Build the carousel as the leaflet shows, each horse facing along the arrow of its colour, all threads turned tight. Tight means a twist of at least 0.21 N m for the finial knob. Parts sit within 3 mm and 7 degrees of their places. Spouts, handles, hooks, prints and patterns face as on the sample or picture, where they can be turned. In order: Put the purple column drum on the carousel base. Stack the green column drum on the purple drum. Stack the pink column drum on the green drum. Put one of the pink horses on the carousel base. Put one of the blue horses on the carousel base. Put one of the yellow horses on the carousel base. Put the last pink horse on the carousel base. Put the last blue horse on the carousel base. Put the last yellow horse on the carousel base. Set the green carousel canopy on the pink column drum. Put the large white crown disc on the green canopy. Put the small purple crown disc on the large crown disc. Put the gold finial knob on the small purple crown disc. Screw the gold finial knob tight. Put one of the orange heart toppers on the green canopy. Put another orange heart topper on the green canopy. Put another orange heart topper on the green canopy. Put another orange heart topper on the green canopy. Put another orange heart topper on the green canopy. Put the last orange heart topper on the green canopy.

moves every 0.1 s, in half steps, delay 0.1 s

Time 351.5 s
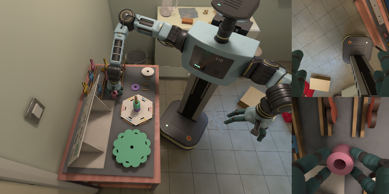C558 R448719393484599500599516498028t519478631i519522631m481523631r481476631e474633461 L601654309500600500416500555112t519566631i519434631m481434631r481566631e672628314

Rt500504500i500496500m500496500r500504500
Rt500504500i500496500m500496500
Rt500499500i500501500m500501500r500504500
Rt500502499i500497499m500497499r500503499
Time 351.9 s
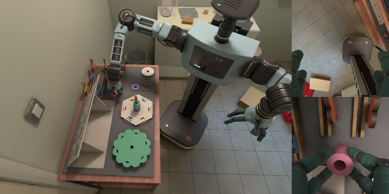C558 R448719393484599500599516498020t519482631i519518631m481520631r481480631e474633461 L601654309500600500416500555112t519566631i519434631m481434631r481566631e672628314

Rt500504498i500494498m500494498r500505498
Rt500504499i500494498r500503499
Rt500502500i500496499m500495499
Rm500496499
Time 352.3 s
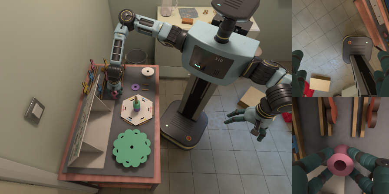C558 R448719393484599500599516498019t519483630i519518631m481519631r481481630e474633461 L601654309500600500416500555112t519566631i519434631m481434631r481566631e672628314

hold
Rm500497499
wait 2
R501480501
R501458501
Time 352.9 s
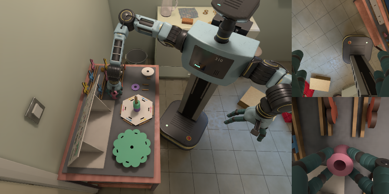C558 R448719393484599500599516498019t519483631i519518631m481519631r481481631e474633461 L601654309500600500416500555112t519566631i519434631m481434631r481566631e672628314

R501422501
R503390503
R503360503t500503499i500496499m500496499r500504499
R503338503t500504499i500495499m500495499
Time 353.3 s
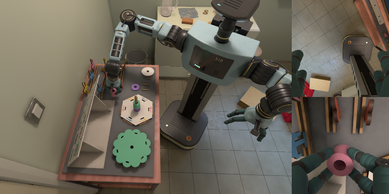C558 R448709393484599500599516497019t519483631i519518631m481519631r481481631e476637465 L601654309500600500416500555112t519566631i519434631m481434631r481566631e672628314

R503328503
R504324504e501442493
R504330504e503422486
R507342501501498499500e506416483
